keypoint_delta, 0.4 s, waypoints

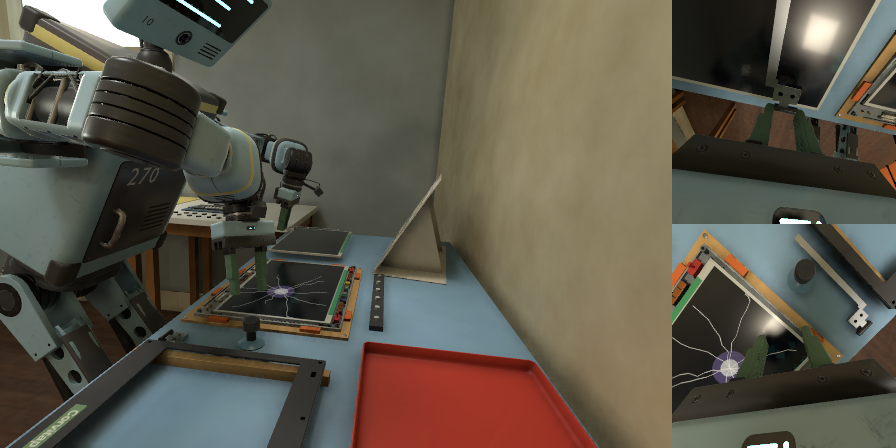R -150 253 643, 16 95 -28, -69 -9 -71, 48. L -157 232 1120, -20 98 3, -13 0 -99, 29. Base. Camera 311, 1 19 98, 100 -5 0

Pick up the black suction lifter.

R488513461536466430510476463 L500500500504500528496500472 B500500500
